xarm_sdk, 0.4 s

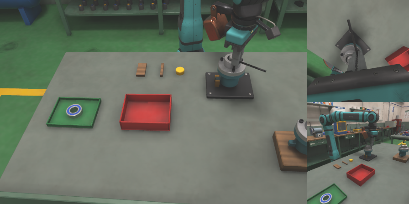R 512 155 143, -1 -1 -100, 89 -46 0, 4. Camera 1178 55 662, -67 -16 -73, -16 98 -7
arm.set_servo_cartesian([512.2, 155.3, 142.8, -179.9, 0.7, 62.6])
arm.set_gripper_position(33)

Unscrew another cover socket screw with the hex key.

arm.set_servo_cartesian([512.0, 155.2, 138.5, -180.0, 0.7, 60.0])
arm.set_gripper_position(3)
